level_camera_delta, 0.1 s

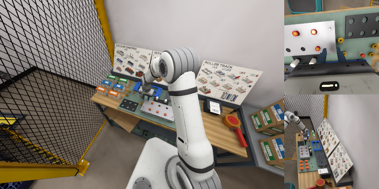R 34 677 486, 0 100 -1, -93 1 36, 33. Base. Camera 1573, 0 79 62, 100 0 0

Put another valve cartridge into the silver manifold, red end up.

R460501543501500501500 B500500500
